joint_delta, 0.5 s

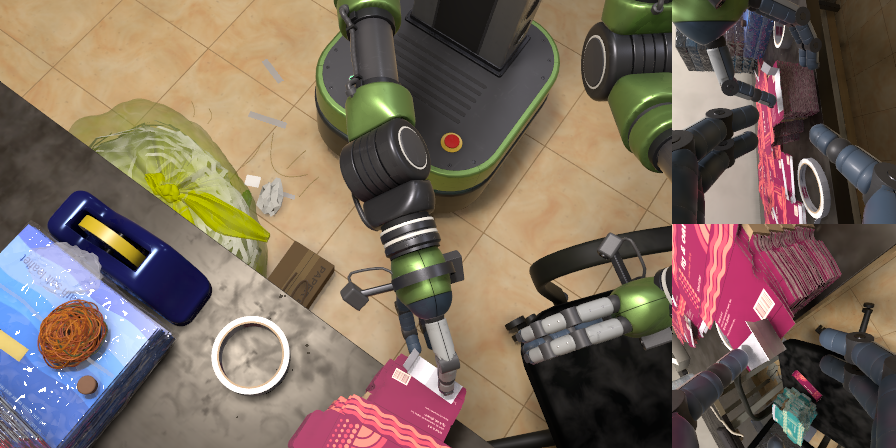R joints -40 43 54 42 -21 138, 684 348 65, 39 54 -74, -44 -60 -67, 55, tips 0 -37 146, 12 35 146, -12 36 146. L joints 40 22 99 33 -109 -61, 610 428 100, 77 -56 -31, -25 17 -95, 39, tips 0 29 145, 12 -27 146, -12 -27 147. Torso joints 433. Camera 842 321 836, -27 -20 -94, -60 80 1

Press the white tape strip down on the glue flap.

R501498495515504484500t500500500i500500500m500500500 L500500499500500500500t500499500i500500500m500500500
